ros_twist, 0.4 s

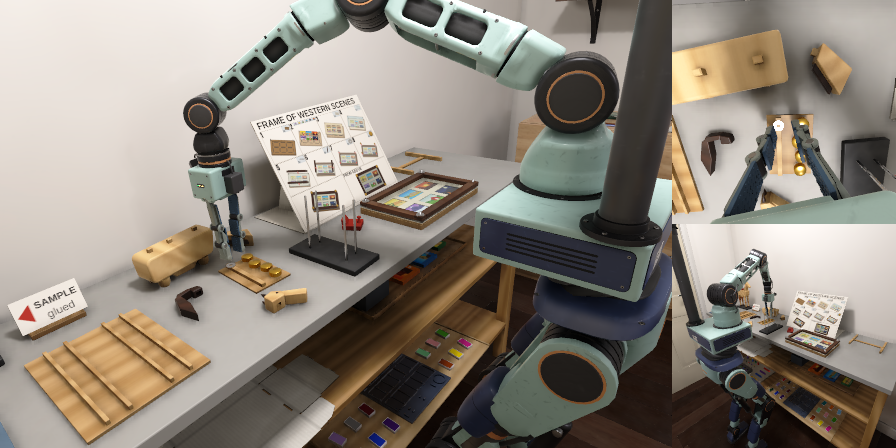R 583 282 56, -1 -1 -100, 21 -98 1, 28. Base. Camera -167 747 477, 63 -66 -41, -74 -66 -6

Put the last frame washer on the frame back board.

twist: {linear: {x: 0.000, y: 0.017, z: -0.003}, angular: {x: 0.01, y: 0.00, z: -0.01}}
gripper: {position: 0.028}
cmd_vel: {linear: {x: 0.000, y: 0.000}, angular: {z: 0.000}}
